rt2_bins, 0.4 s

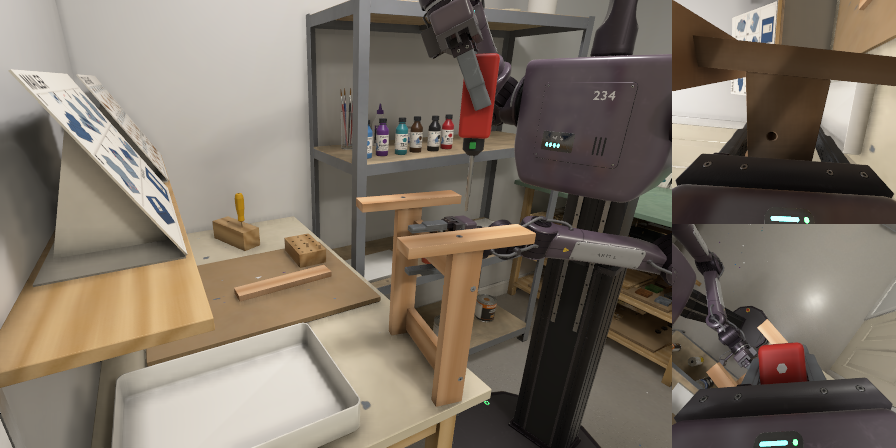R 509 8 546, -21 36 -91, 87 50 0, 42. L 470 -124 257, 92 -39 1, 1 -1 -100, 80. Base. Camera 1006 320 574, -57 -74 -36, -79 61 -1

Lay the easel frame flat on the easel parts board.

0 128 128 128 128 128 128 181 119 133 131 128 128 125 70 128 128 128
